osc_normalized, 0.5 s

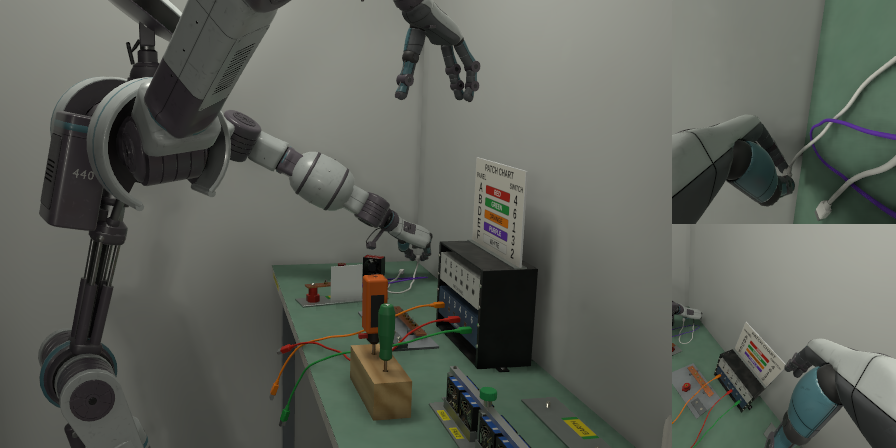R 500 -334 1457, 0 0 -100, 100 0 0, 119, tips 21 -14 152, 30 130 154, 6 130 155. L 974 320 944, 51 51 -69, -74 67 -5, 0, tips 23 -45 153, 24 -74 155, 9 -56 78. Base. Camera -346 -1419 1470, 50 85 -19, 86 -50 2

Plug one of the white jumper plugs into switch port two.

[0.000, 0.000, 0.000, 0.000, 0.000, 0.000, -1.00, 0.000, 0.000, 0.000, 0.000, 0.000, 0.000, 0.000, 0.000, 0.000, -0.238, -0.246, 0.451, -0.004, 0.011, -0.069, 1.00, 0.000, -0.019, -0.006, 0.009, 0.019, -0.006, 0.000, 0.000, 0.000, 0.000, 0.000, 0.000]
